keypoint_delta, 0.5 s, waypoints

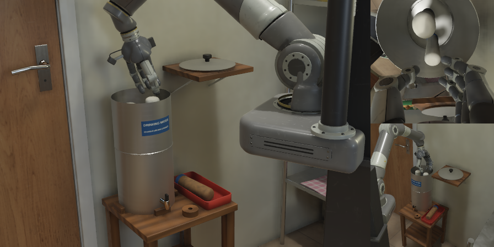R -126 435 1693, 31 94 13, -35 -1 94, 60, tips 0 -43 176, 30 29 178, 0 40 178, -30 29 178. Base. Camera 1356, -1 32 95, 100 3 0

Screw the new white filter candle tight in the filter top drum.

R516490502473507531463510465t500515500i500486500m500485500r500487500 B500500500
